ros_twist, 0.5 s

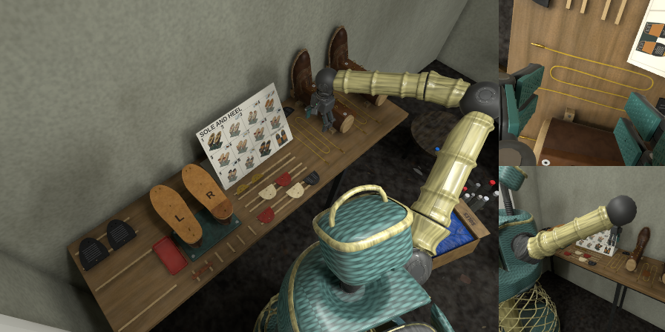R 713 -290 206, 1 -2 -100, 95 32 1, 85. Base. Camera -57 279 1299, 51 -17 -84, -35 -94 -3

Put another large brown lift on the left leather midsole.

twist: {linear: {x: 0.096, y: -0.219, z: 0.000}, angular: {x: 0.02, y: 0.01, z: -0.02}}
gripper: {position: 0.085}
cmd_vel: {linear: {x: 0.000, y: 0.000}, angular: {z: 0.000}}
